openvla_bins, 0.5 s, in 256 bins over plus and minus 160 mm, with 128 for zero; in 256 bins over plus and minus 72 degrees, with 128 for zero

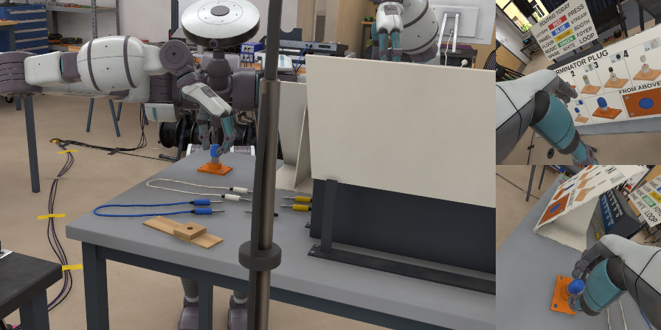R -89 -52 1544, -4 95 32, 81 22 -54, 33, tips 21 31 153, 34 84 155, 9 85 155. L 359 -265 1543, -3 95 31, 0 -31 95, 119, tips 22 14 152, 30 -130 154, 6 -130 154. Base. Camera 515, 3 -95 -32

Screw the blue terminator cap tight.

128 128 127 129 109 121 42 128 132 129 128 122 128 128 122 128 128 128 128 128 128 128 255 128 128 128 128 128 128 128 128 128 128 128 128
